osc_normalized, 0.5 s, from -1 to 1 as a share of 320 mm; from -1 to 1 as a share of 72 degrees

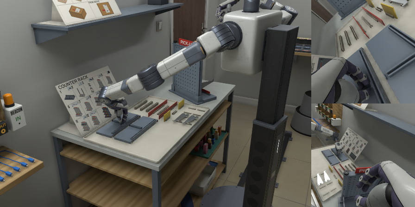R 381 -331 518, -22 35 -91, 73 68 9, 13, tips 15 33 124, 24 61 125, 7 61 125, -10 40 66, -22 39 59. L 556 394 32, 3 1 -100, -21 98 0, 6, tips 14 -38 124, 22 -58 125, 7 -59 125, -10 -40 60, -21 -40 54. Base. Camera -597 1359 791, 62 -67 -40, -74 -67 -2

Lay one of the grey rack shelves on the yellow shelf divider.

[0.000, 0.000, 0.000, 0.000, 0.000, 0.000, 0.72, 0.000, 0.000, 0.000, 0.000, 0.000, 0.000, 0.000, 0.000, 0.000, 0.000, 0.000, 0.000, 0.000, 0.000, 0.000, 0.001, 0.001, 0.059, 0.000, 0.000, 0.000, 1.00, 0.000, 0.000, 0.000, 0.000, 0.000, 0.000, 0.000, 0.000, 0.000, -0.003, -0.005, -0.008, -0.001, -0.003, -0.005, 0.000, 0.000, 0.000]
